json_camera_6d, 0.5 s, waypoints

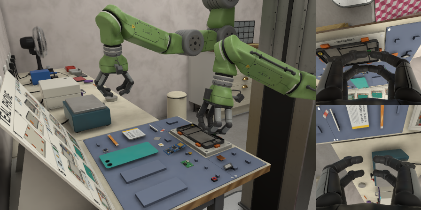R -154 -39 840, -5 87 50, -91 17 -38, 20, tips 18 -18 131, 18 18 131, -18 18 131, -18 -18 131. L 161 87 721, -19 97 15, 35 21 -91, 3, tips 18 10 130, 18 -9 131, -18 -6 129, -18 6 129. Base. Camera 359, -4 -95 -32
{"right": {"position": [-0.154, -0.039, 0.840], "rotation": [0.408, 0.472, -0.782, -0.912, 0.165, -0.376], "gripper": 0.020, "thumb": [0.018, -0.018, 0.131], "index": [0.018, 0.018, 0.131], "middle": [-0.018, 0.018, 0.131], "ring": [-0.018, -0.018, 0.131]}, "left": {"position": [0.161, 0.087, 0.721], "rotation": [0.919, 0.121, 0.376, 0.346, 0.213, -0.914], "gripper": 0.003, "thumb": [0.018, 0.010, 0.130], "index": [0.018, -0.009, 0.131], "middle": [-0.018, -0.006, 0.129], "ring": [-0.018, 0.006, 0.129]}, "base": [0.000, 0.000, 0.000]}

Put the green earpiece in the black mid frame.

{"right": {"position": [-0.154, -0.039, 0.841], "rotation": [0.408, 0.471, -0.782, -0.912, 0.165, -0.376], "gripper": 0.020, "thumb": [0.018, -0.018, 0.131], "index": [0.018, 0.018, 0.130], "middle": [-0.018, 0.019, 0.131], "ring": [-0.018, -0.019, 0.130]}, "left": {"position": [0.097, 0.068, 0.812], "rotation": [0.876, -0.124, 0.467, 0.483, 0.255, -0.838], "gripper": 0.000, "thumb": [0.018, 0.003, 0.126], "index": [0.018, 0.002, 0.124], "middle": [-0.018, 0.002, 0.124], "ring": [-0.018, -0.003, 0.124]}, "base": [0.000, -0.001, 0.000]}
